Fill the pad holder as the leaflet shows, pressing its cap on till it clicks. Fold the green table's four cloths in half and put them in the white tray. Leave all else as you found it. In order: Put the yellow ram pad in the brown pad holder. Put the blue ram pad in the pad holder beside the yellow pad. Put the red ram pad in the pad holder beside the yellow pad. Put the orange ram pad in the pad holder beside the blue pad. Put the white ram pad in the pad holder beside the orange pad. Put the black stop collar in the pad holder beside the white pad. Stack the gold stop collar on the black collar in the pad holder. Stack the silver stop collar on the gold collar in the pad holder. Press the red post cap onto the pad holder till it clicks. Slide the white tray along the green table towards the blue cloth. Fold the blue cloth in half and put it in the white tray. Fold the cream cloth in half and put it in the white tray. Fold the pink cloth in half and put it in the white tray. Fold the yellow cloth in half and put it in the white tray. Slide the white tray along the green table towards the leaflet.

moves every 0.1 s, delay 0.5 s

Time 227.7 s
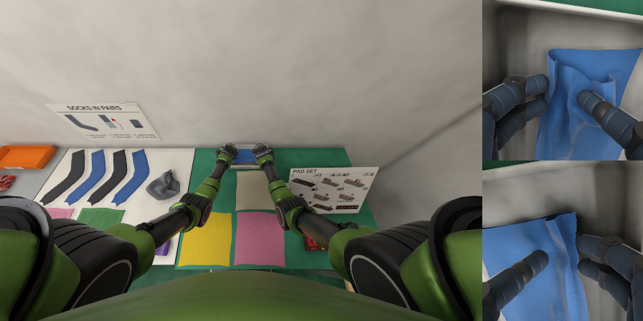C558 R524724394500599514496514401024t500479645i512521646m488520647e542647287 L480724394500599514497486599024t500521646i512480646m488480647e455645290 E500558

R506482475 L508484475
R506489470497500500500t500498500i500502500m500502500 L509491471497500500500t500502500i500498500m500498500
R507494468497500500500 L510495469497500500500
R507497468497500500500t500496500i500504500m500504500 L509496469497501500500t500504500i500496500m500496500
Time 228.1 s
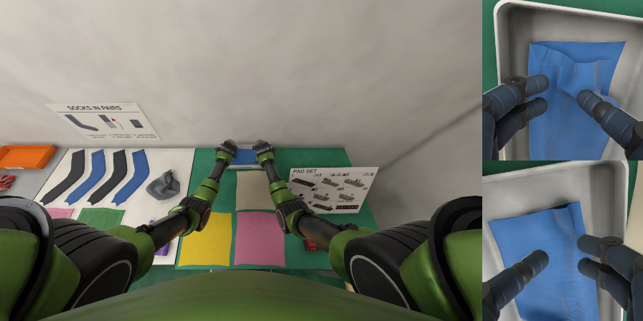C558 R524715393500599514495514401024t500479645i512521646m488520647e543648285 L480714393500599514497486599024t500521646i512480646m488480647e454647287 E500558

R507498468497500500500 L509497468497501500500
R507497468497500500500t500496500i500504500m500504500 L509498468497501500500t500503500i500496500m500497500
R507497468496500500500t500497500m500503500 L510498468496500500500t500503500i500497500m500497500
R507497468t500496500i500504500m500504500 L510498469t500503500i500496500m500496500
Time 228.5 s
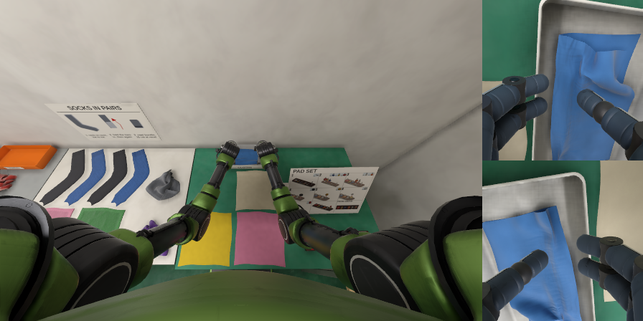C558 R526709384500599511495511401026t500478645i512521646m488521647e544651277 L483709385500599512498488599026t500522646i512479646m488479647e454650280 E500558

R506498471497500500500 L509497471497500500500t500504500i500496500m500496500
R505498474497500499500t500496500i500504500m500504500 L508497474497501500500m500497500
R504498480i500503500 L505498480t500504500i500497500m500496500
R503498485498500500500m500503500 L504499486
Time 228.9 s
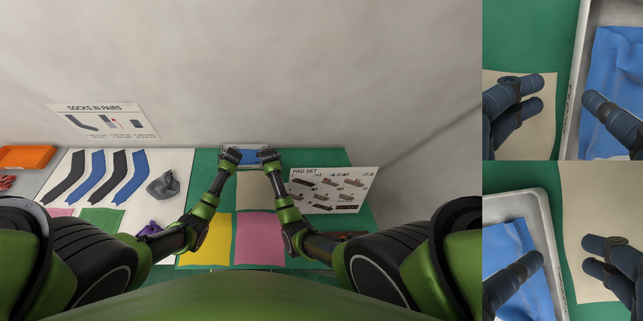C558 R529708373500600508495508400034t500474645i512525647m488525647e547654268 L487708373500600508499492600033t500526646i512475646m488476647e452652273 E500558

Rt500499500 L502500492499500500500i500498500
Rt500499500i500501500
hold
L500499499
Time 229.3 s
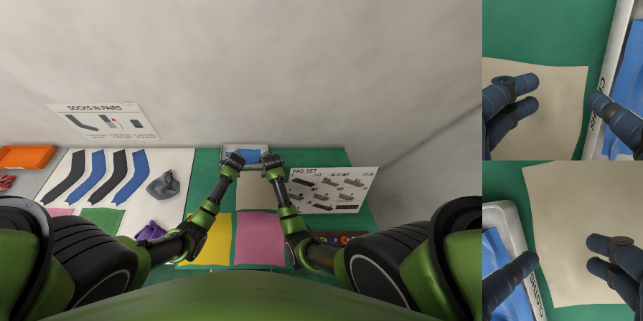C558 R531707363500600504495504400042t500470645i512529647m488529647e549656260 L490707364500600505499495600041t500530646i512471647m488471647e451654267 E500558

hold
hold
hold
R499499499
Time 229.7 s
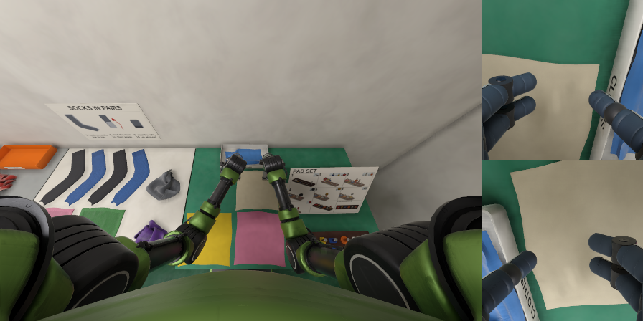C558 R532707361500600503495503400045t500468645i512531647m488531647e549656257 L491707361500600504499496600046t500532646i512469647m488469647e450655265 E500558

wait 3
R498500502t500502500i500498500m500498500 L499499503t500497500i500501500m500502500
R496500507501500500500t500508499i500494499m500493499 L497499508t500492498i500505499m500506499
R494500515t500505500i500495500m500494500 L495500516501500500500t500495500i500505500m500506500
R492500521502500499500t500504499i500496499m500496499 L493501523502499500500t500495500i500505500m500505500
R491500527502499499500t500510497i500492498m500492498 L492501530i500504500m500504500
R489500531503499500500t500504500i500496500m500495500 L491500534502499499500t500495500i500504500m500505500
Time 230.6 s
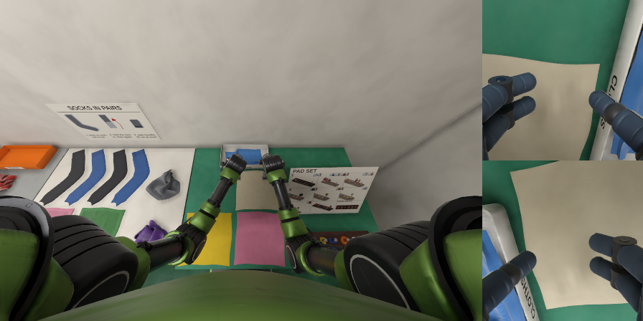C558 R531707361500600503495503400046t500468645i512531647m488531647e549656257 L491707361500600504499496600046t500532646i512469647m488469647e451655265 E500558

R489500533t500502501i500497501 L490500535502500499500i500504500m500505500
R488501533503500500500t500501502i500498501m500498501 L490500535503500500500t500495500i500504500m500505500
R488501533503500500500t500503501i500497501m500496501 L491500535503499500500t500496500i500504500m500504500
R488501532503500500500t500504500i500496500m500496500 L491500536503499500500t500496500i500504500m500504500
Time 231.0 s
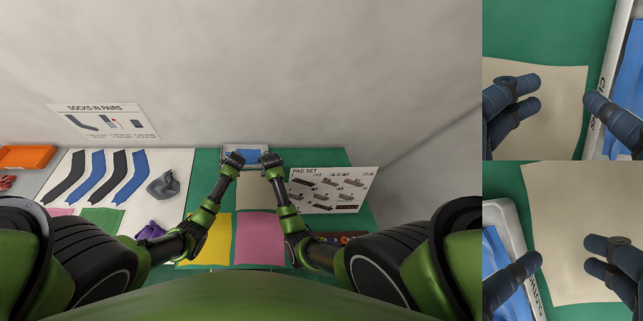C558 R530707364500600504495504400035t500473645i512526646m488526647e548656261 L490707365500600504499496600036t500526645i512473646m488474647e452654269 E500558

R488503532503500500500t500503500i500496500 L491503536503499500500i500504500
R488506532503500500500t500506499i500496499m500496499 L491506535503500500500t500497499i500501500m500502499
R489511530503500500500t500501500i500498500m500499500 L491511533503500500500t500492497i500505498m500506498
R489514528503500500500t500504499i500497499m500496499 L492514531503500499500t500499500i500501500m500501500
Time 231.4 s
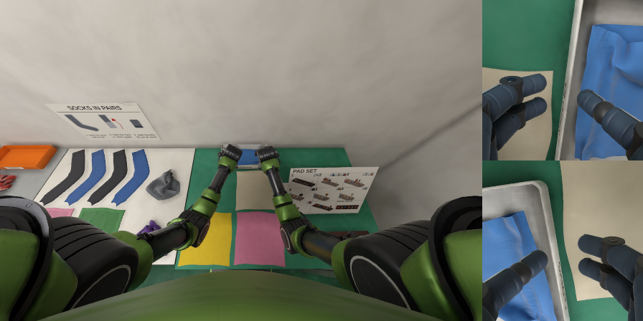C558 R526708376500600506496506400026t500478645i512522646m488521646e545653271 L486708377500600506498494600026t500522645i512478646m488479647e454651277 E500558

R490517524503500500500t500498500i500500501m500500501 L492517527503500499500t500497499i500503499m500503499
R491517519503500500500 L494517522503500500500t500504502i500500501m500498501
R494514513t500498501 L495514515
R496510508m500501500 L497509510502500500500
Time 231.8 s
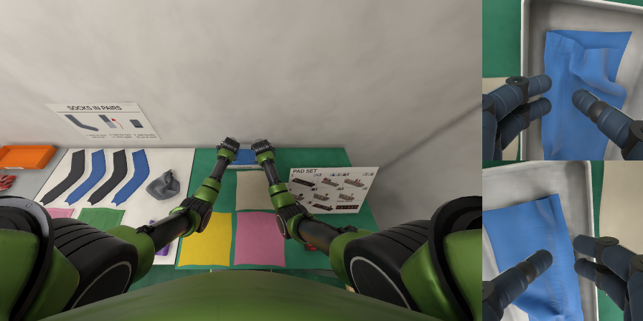C558 R522709388500600509496509401018t500482645i512517646m488517647e542649282 L483709390500600509497491600017t500517645i512482646m488483647e455646288 E500558

R498505504 L498504504
R499501501501500500500
L500499499
hold
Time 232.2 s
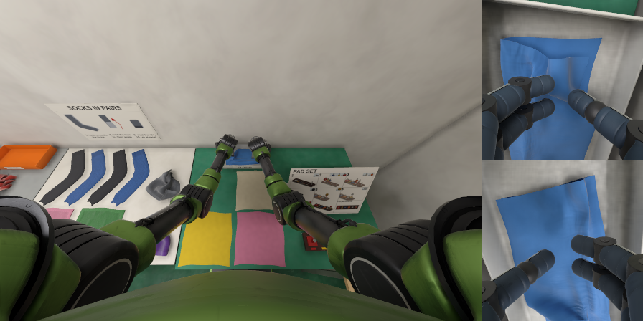C558 R518716399501599513496513401015t500484645i512516647m488515647e539644292 L480716402500599512497488599011t500514644i512485646m488486646e456640297 E500558

hold
L500500500501500500500
L500502502503500500500
L500504505505499500500
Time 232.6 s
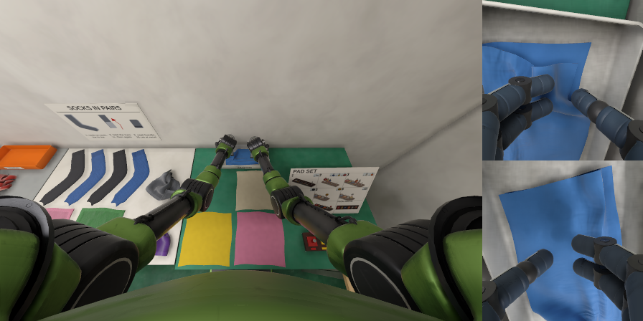C558 R517718401500599513496513401016t500483646i512516647m488516647e538642295 L479718405500599514497486599015t500517646i512484646m488485646e457638301 E500558

L500505507507499500500
L499507509509499501500
L500509509510500501500
L501510506
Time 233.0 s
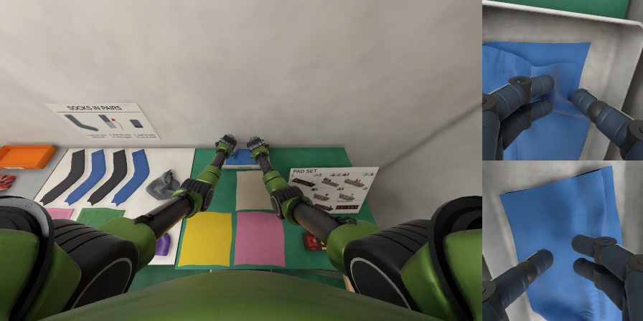C558 R517718401501599514496514401016t500483646i512516647m488516647e538642295 L480718406501599514497486599015t500517646i512484646m488485646e457638301 E500558

L501510503504501500500
L500508500
L499506498
hold
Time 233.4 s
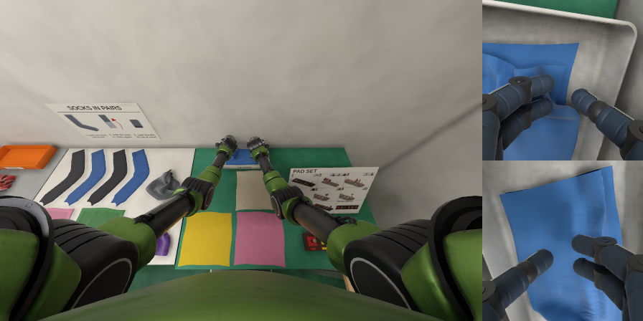C558 R517718401501599514496514401016t500483646i512516647m488516647e538642295 L479721409500597523496477597015t500517646i512484646m488485646e458637302 E500558

hold
hold
L500498498
hold
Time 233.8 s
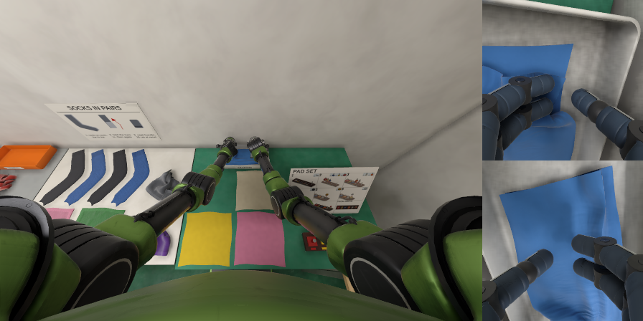C558 R517718401501599514496514401016t500483646i512516647m488516647e538642295 L480725411500596528497472596015t500517646i512484646m488485646e459634305 E500558

hold
hold
hold
hold
L499499498
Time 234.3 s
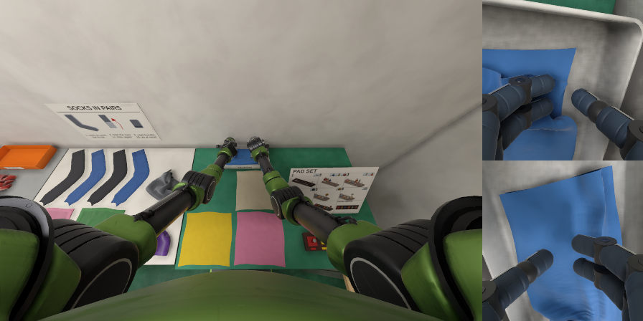C558 R517718401501599514496514401016t500483646i512516647m488516647e538642295 L480726411500596528497472596015t500517646i512484646m488485646e459633306 E500558

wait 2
L498499499
L495499499m500499500
L494498499
L493498498
